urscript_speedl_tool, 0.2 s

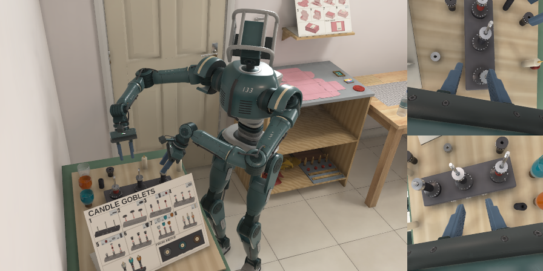R -307 1096 1435, 18 87 -45, -92 -1 -38, 38. L -140 1092 1367, -51 86 -7, -17 -2 99, 45. Base. Camera 2115, 2 56 83, 100 -3 0

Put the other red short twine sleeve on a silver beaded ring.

speedl(in_tool([-0.158, -0.144, -0.078, -0.19, 0.01, 0.28]), a=5) # right
rq_move(167) # right
speedl(in_tool([-0.011, -0.142, 0.084, 0.24, 0.00, -0.44]), a=5) # left
rq_move(151) # left
set_base([0.000, 0.000, 0.00])
